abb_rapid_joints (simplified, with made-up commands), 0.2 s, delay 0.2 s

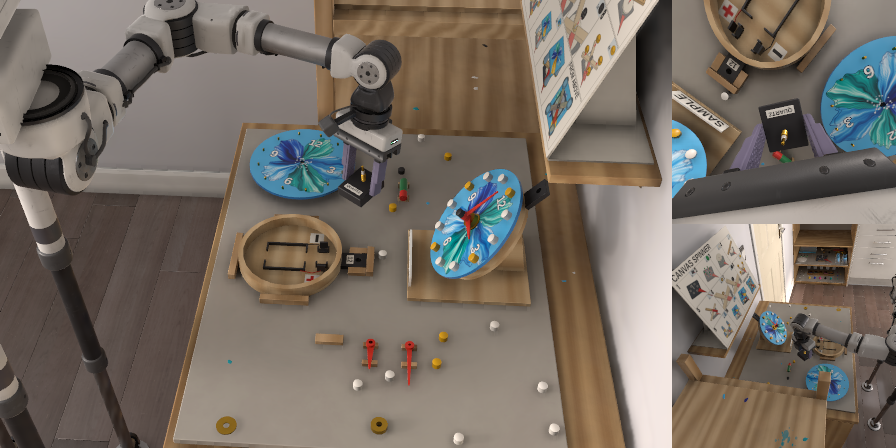R joints -76 90 90 101 81 92 107, 682 194 90, -10 -12 -99, -74 67 -1, 53. Torso joints 633. Base. Camera 658 -942 1089, -1 72 -70, 100 1 -1
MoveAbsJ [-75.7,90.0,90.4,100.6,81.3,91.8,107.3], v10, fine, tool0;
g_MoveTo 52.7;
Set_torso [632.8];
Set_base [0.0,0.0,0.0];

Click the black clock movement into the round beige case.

MoveAbsJ [-78.0,90.8,91.5,118.5,81.2,95.5,123.0], v400, fine, tool0;
g_MoveTo 42.7;
